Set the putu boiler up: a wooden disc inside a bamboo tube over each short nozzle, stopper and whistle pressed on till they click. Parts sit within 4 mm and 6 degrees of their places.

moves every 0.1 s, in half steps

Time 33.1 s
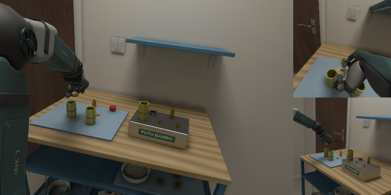C522 R430581430456587523546500589015t517525607i517567608m506545563e451511309

R602480470498518499500
R603482468498518499500
R605484467501520498500
R605486467500520500500
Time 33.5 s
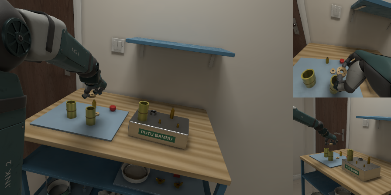C522 R452577424460587529558500581015t517525607i517567608m506545563e455508300

R603486466498520499500
R603488466498520499500
R605488467500522500500
R606488468500522500500
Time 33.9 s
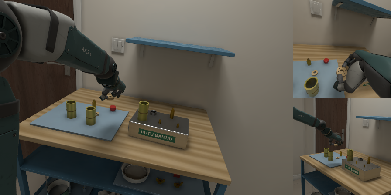C522 R471575418464587534569500573015t517525607i517567608m506545563e456507293

R606486468498522499500
R607486471498522499500
R608488472500522500500
R607488477501522498500
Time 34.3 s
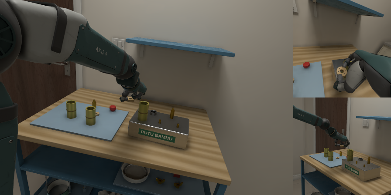C522 R492572412470587539580500560015t517525607i517567608m506545563e458506291

R609488481501522498500
R608492488498520499500
R605498495498518499500
R589512505500514500500
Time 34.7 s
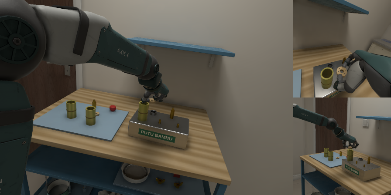C522 R517571410477588543588500547015t517525607i517567608m506545563e462507295

R571526511501510498500
R551548516501506498500
R534566515500504500500
R520570511
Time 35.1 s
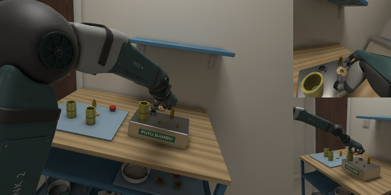C522 R526580413479588544590500543015t517525607i517567608m506545563e468510303

R508562506
R502544501
R500528500
R501514498
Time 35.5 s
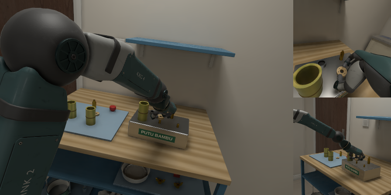C522 R527591414479587544590500543015t517525607i517567608m506545563e470512307

hold
hold
hold
R500500500500502503500
R500502500498504506500
